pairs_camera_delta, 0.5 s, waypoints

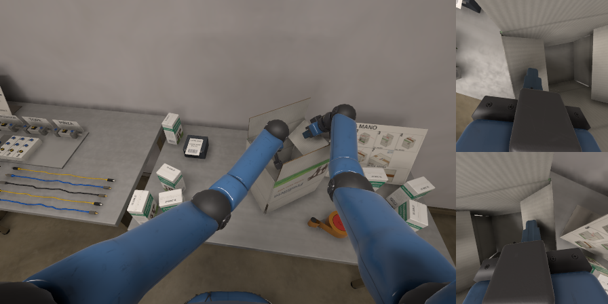R 349 -77 946, -22 23 95, 89 -34 29, 0. L 147 -1 874, -2 28 96, 100 -7 4, 0. Base. Head 0 52. Camera 975, 0 -62 -78

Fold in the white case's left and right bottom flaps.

R: position x=+10 y=-2 z=+4 rotation rx=+0.5 ry=+0.6 rz=-0.2 grip=+1 | L: position x=-10 y=+7 z=+4 rotation rx=-0.5 ry=-0.8 rz=+0.3 grip=+1 | base forward=+0 left=+0 turn_left=+0.0
